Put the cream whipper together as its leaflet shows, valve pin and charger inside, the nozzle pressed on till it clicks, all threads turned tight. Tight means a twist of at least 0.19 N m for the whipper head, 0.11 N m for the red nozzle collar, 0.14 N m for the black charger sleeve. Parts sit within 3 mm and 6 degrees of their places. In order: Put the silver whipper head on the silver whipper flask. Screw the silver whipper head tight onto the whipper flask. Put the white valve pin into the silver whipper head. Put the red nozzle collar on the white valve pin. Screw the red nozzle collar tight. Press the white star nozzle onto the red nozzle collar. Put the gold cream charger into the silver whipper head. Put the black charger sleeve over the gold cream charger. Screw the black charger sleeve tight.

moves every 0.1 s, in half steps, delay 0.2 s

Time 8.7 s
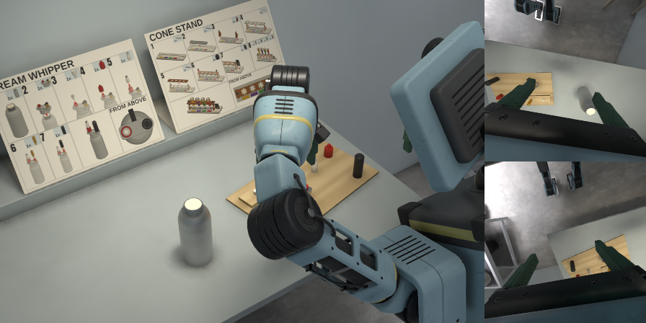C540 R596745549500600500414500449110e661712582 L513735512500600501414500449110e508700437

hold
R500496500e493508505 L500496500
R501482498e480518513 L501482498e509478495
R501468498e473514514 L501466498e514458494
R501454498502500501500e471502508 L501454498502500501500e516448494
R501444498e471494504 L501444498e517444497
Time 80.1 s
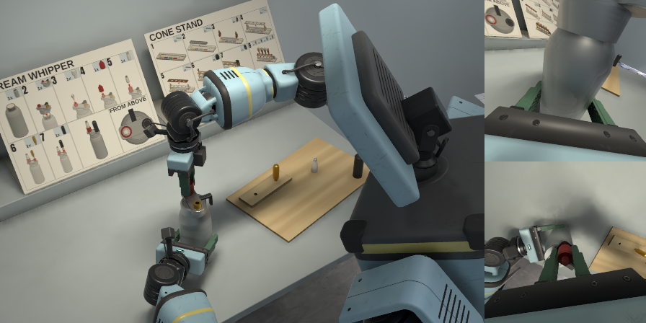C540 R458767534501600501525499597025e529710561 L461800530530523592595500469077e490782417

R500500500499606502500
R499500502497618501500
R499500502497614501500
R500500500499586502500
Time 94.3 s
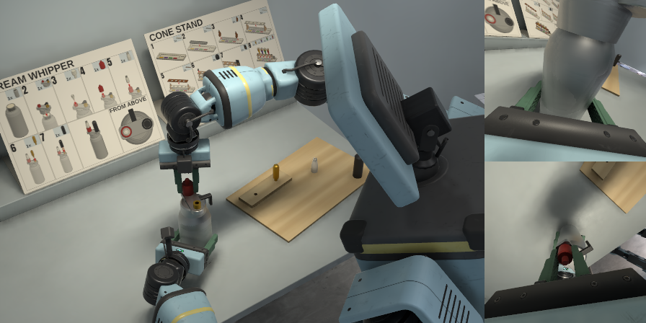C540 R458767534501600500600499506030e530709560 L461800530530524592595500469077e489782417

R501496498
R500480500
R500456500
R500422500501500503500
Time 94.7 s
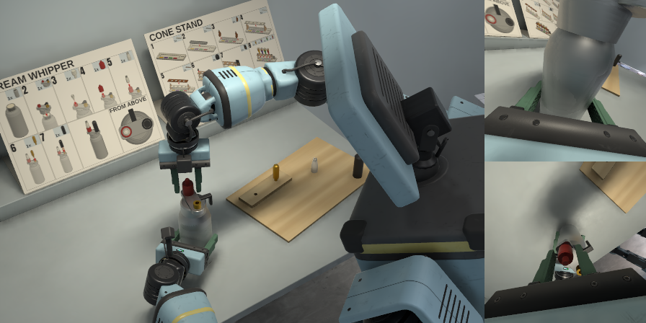C540 R458766534501600500600499506038e530708560 L461800530530524592595500469077e490782417

R505394503
R521386517500494500500
R542402536500488500500
R571442568500480500500
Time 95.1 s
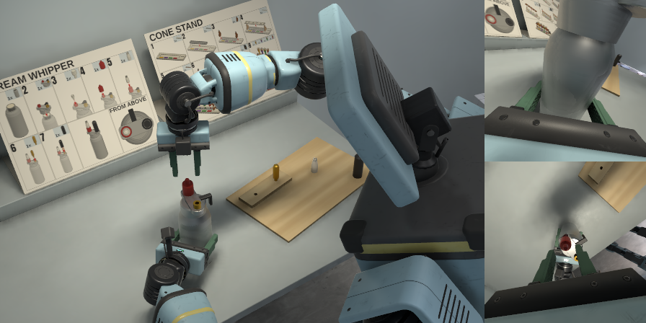C540 R458751534500600500600500506038e531702558 L461800530530524592595500469077e490782417

R595484588500472500503
R606512598500472500500e598500614
R608524597500472500500e607508605
R604538593501466498500
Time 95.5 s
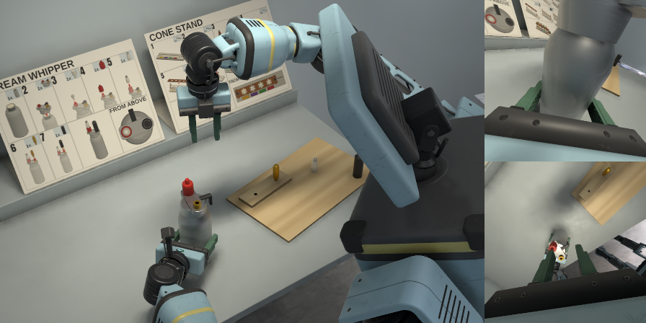C540 R472738547500600500598500520041e543695573 L461800530530524592595500469077e489782417

R602550592501462498500
R597562589501464498500
R593568588501466498503
R592574585501466498500
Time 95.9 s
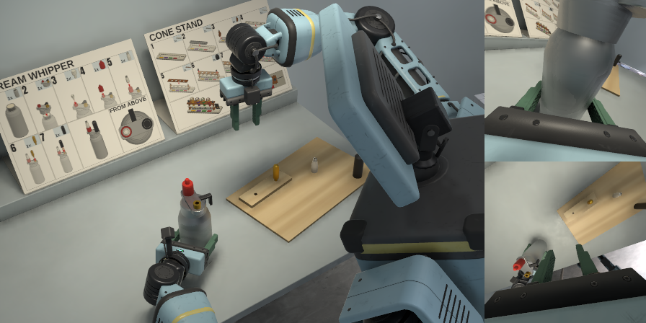C540 R497747569499600500589501546041e572702597 L461800530530524592595500469077e489782417

R591574582500468500500
R588580580500466500500e600552527
R585590577501464498500e600548518
R577600571501466498500
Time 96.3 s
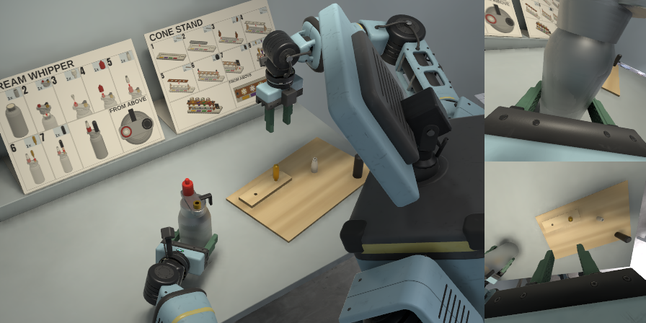C540 R515760584499600500577501564044e589712604 L461800530530524592595500469077e489782417

R570608563500470500503
R557606552500472500500
R547602545502474501500
R535578533502480501500
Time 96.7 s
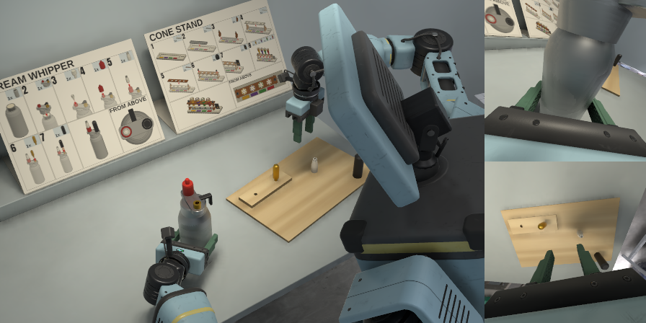C540 R532781599500600499559501581047e608722607 L461800530530524592595500469077e489782417

R523552522500488500500
R510524512500494500500
R503508504
hold
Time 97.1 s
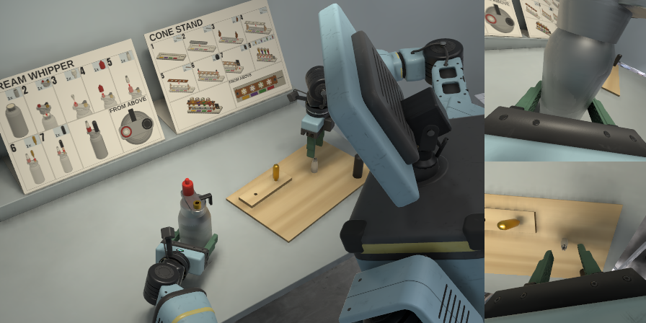C540 R540798607500600499546501589047e615728606 L461800530530524592595500469077e489782417

hold
hold
hold
hold
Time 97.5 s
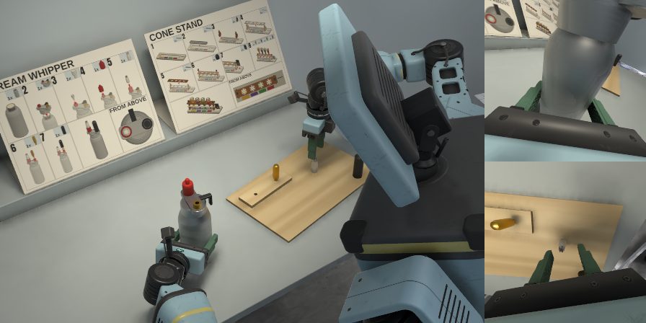C540 R540800607500600500545500589047e615728606 L461800530530524592595500469077e489782417

hold
hold
R499512493500500500497
R498528486500500500489
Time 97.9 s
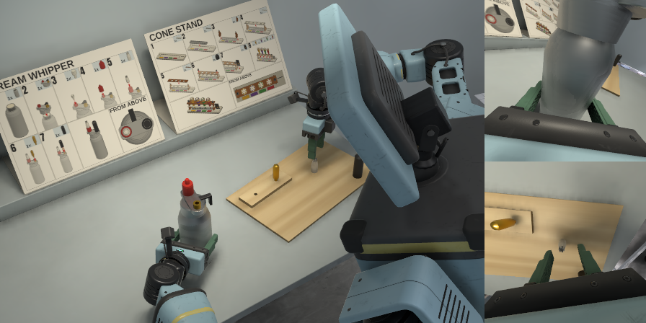C540 R540799607500600500545500589047e615728606 L461800530530524592595500469077e489782417

R500546487
R497554492500500500496
R499550497e483500503
R500538500
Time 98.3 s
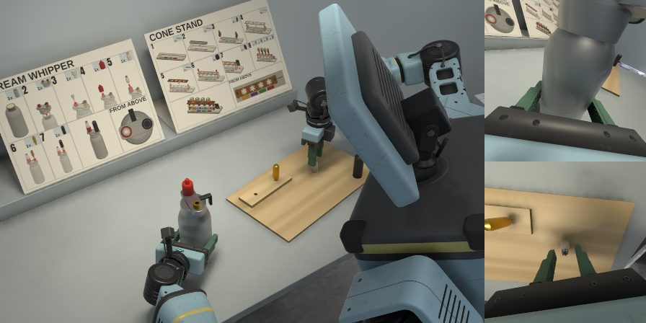C540 R540806605500600500545500589032e614729606 L461800530530524592595500469077e489782417

R500520500502500501500
hold
hold
hold
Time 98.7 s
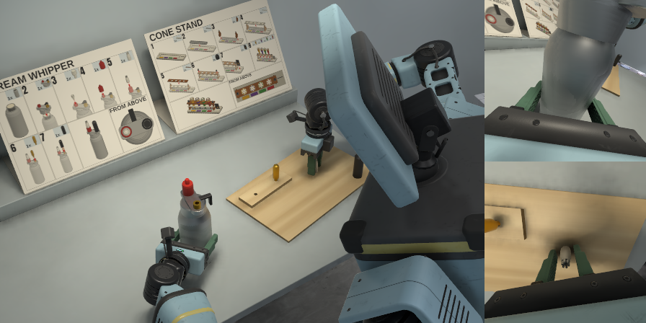C540 R540813605500600500545500589032e611729607 L461800530530524592595500469077e489782417

R500500500500500500468
hold
hold
hold
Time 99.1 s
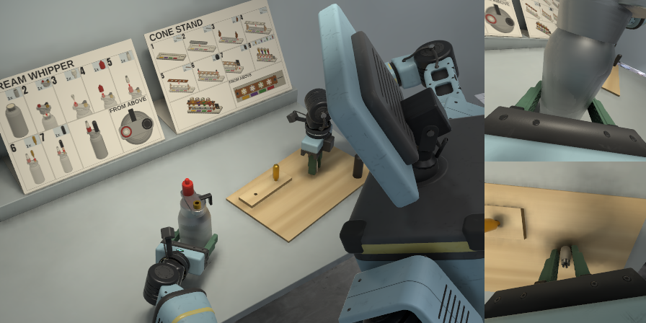C540 R540813605500600500545500589018e611729607 L461800530530524592595500469077e489782417

R500490500
R500472500
R487454489500496500500
R466440470500488500500
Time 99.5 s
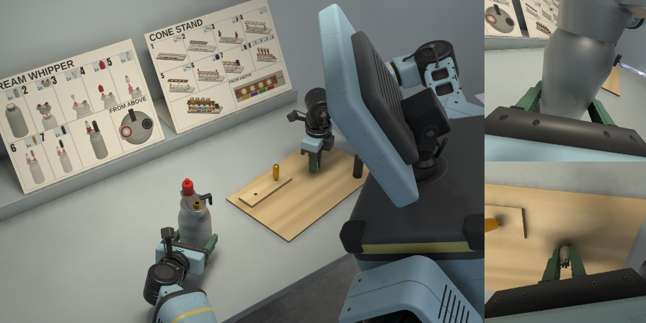C540 R540812605500600500545500589018e611729607 L461800530530524592595500469077e489782417

R442434450500480500500
R426434433498476499500
R418434427500472500500
R415434423500472500500e402464490
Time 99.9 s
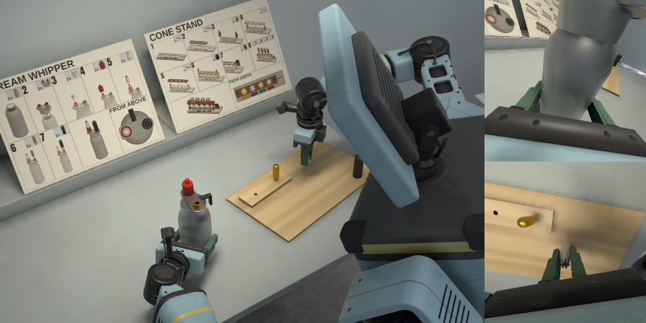C540 R531799597500600500536500593018e607726607 L461800530530524592595500469077e489782417

R415432423500472500500e401458483
R413432422500472500500e399460475
R415434423500472500500e402460468
R415434423500472500500
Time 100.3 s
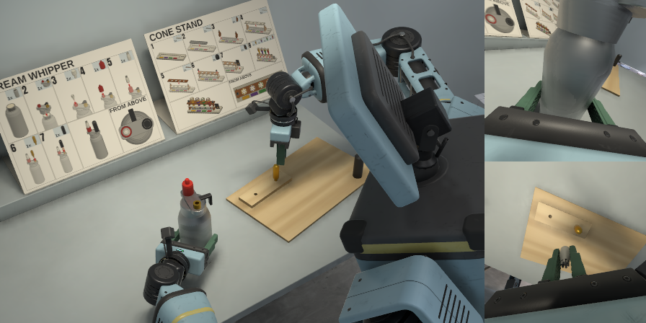C540 R510783579500600500513500599018e582717604 L461800530530524592595500469077e489782417

R414432425499472502500
R414436425500470500500
R414434425500468500500
R413434422500464500500
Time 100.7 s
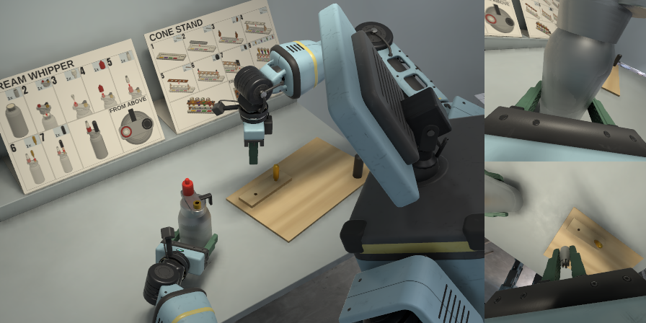C540 R494770565500600500495500600018e566711597 L461800530530524592595500469077e489782417

R412440421499464502500
R412444421499468502500
R413452422500474500500e420480399
R420466427502482501500
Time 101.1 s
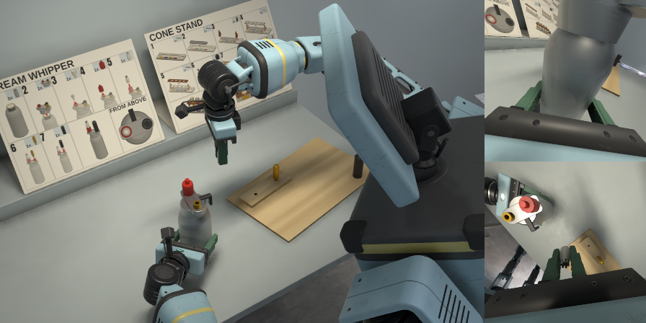C540 R475757548500600500469500595018e547706582 L461800530530524592595500469077e489782417

R436486444501488503500
R460510467499492502500
R483518489
hold
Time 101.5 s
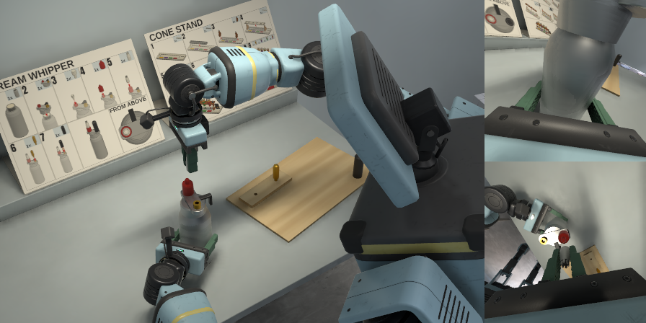C540 R459751535500600500457500590018e532704562 L461800530530524592595500469077e489782417

R500502500
hold
R500500500
hold
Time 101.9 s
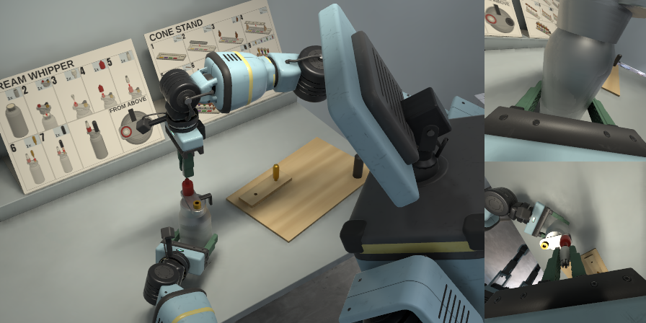C540 R458753534500600500457500590018e530705559 L461800530530524592595500469077e489782417

hold
hold
hold
hold
R500508500
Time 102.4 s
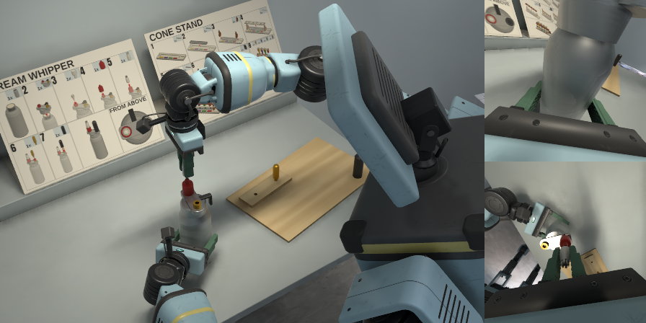C540 R458753534500600500457500590018e530705559 L461800530530524592595500469077e489782417

R502518501
R502524501
R500522500
R499522502
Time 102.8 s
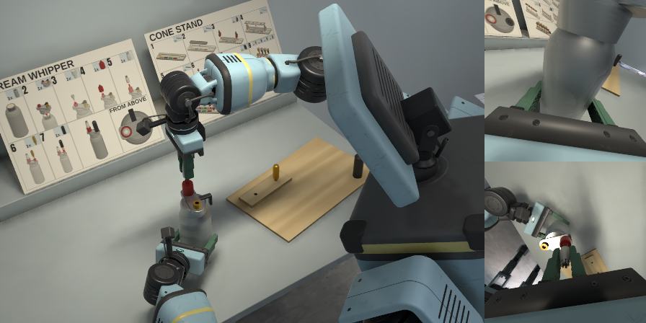C540 R458755534500600500457500590018e530706560 L461800530530524592595500469077e489782417

R499522502
R502526501
R502530501
R502528501
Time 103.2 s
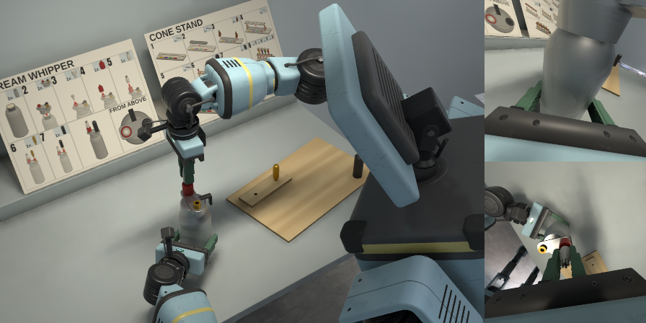C540 R458758534499600499457500590018e530708561 L461800530530524592595500469077e489782417

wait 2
R502530501
R502534501
R502536501
R502538501
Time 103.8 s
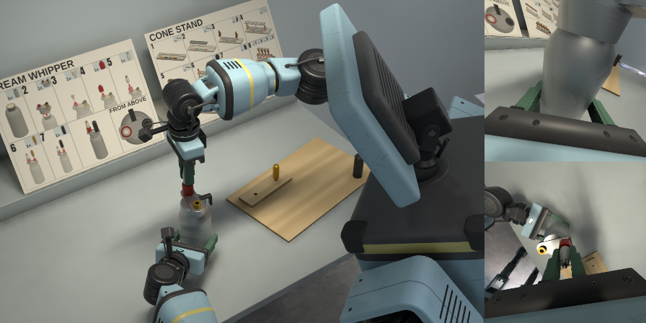C540 R458759534499600500457500590018e530708561 L461800530530524592595500469077e489782417

R502532501
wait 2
R502520501
R502510501
R502504501
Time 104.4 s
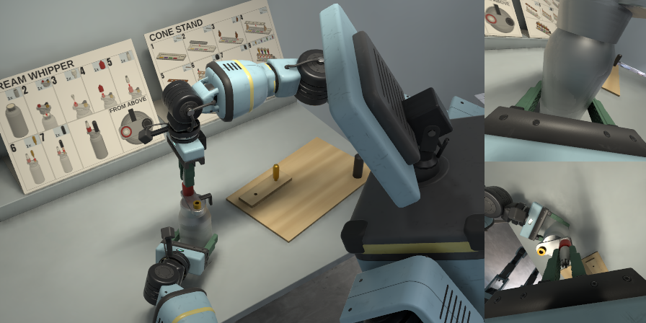C540 R458760534499600499457500590018e530709561 L461800530530524592595500469077e489782417

R502498501
hold
hold
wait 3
R502498501501500498513
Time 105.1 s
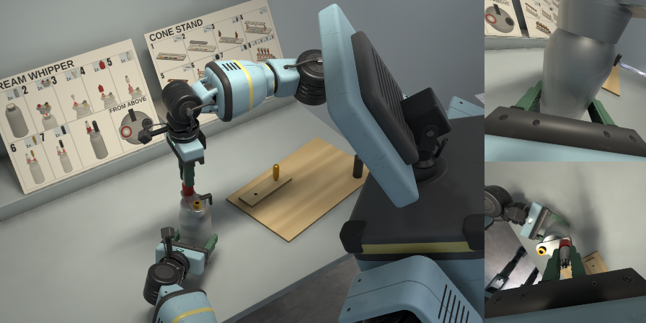C540 R458760534500600500457500590018e530709561 L461800530530524592595500469077e489782417

hold
hold
hold
R500492500
